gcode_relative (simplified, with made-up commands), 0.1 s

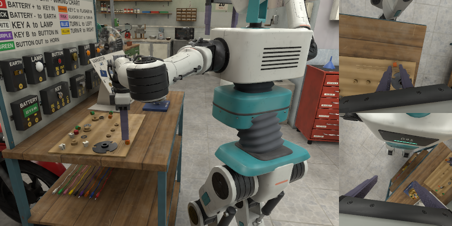R 305 -22 1222, 0 0 -100, 0 100 0, 128. L 161 473 870, 0 0 -100, -96 28 0, 26. Base. Camera -633 664 1264, 85 -40 -36, -42 -91 1

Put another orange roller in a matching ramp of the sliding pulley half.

T2 G91 G1 X0.6 Y-0.5 Z-4.1
